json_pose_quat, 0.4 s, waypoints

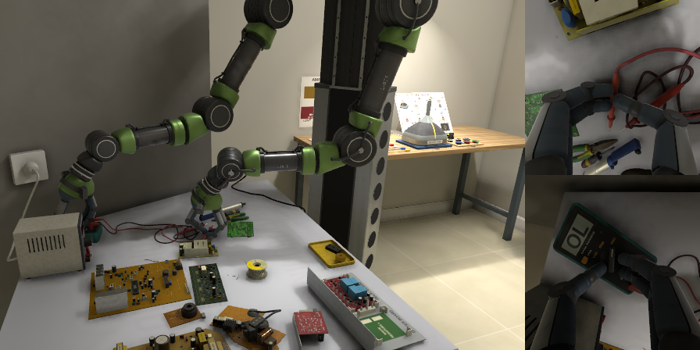R 686 -401 52, 0 -23 -97, -100 0 0, 16, tips 0 -17 145, 12 16 147, -12 16 147. L 428 -149 2, 0 0 -100, 47 -88 0, 0, tips 0 9 126, 12 -7 130, -12 -7 130. Base. Camera 1146 644 543, -73 -60 -31, -64 77 2
{"right": {"position": [0.686, -0.401, 0.052], "rotation": [0.081, 0.701, -0.704, 0.081], "gripper": 0.016, "thumb": [0.000, -0.017, 0.145], "index": [0.012, 0.016, 0.147], "middle": [-0.012, 0.016, 0.147]}, "left": {"position": [0.428, -0.149, 0.002], "rotation": [0.001, -0.970, -0.244, -0.001], "gripper": 0.000, "thumb": [0.000, 0.009, 0.126], "index": [0.012, -0.007, 0.130], "middle": [-0.012, -0.007, 0.130]}, "base": [0.000, 0.000, 0.000]}

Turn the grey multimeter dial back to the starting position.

{"right": {"position": [0.685, -0.400, 0.053], "rotation": [0.080, 0.702, -0.703, 0.080], "gripper": 0.007, "thumb": [0.000, -0.013, 0.145], "index": [0.012, 0.011, 0.147], "middle": [-0.012, 0.011, 0.147]}, "left": {"rotation": [0.001, -0.970, -0.242, -0.002], "thumb": [0.000, 0.007, 0.125], "index": [0.012, -0.006, 0.128], "middle": [-0.012, -0.006, 0.127]}}
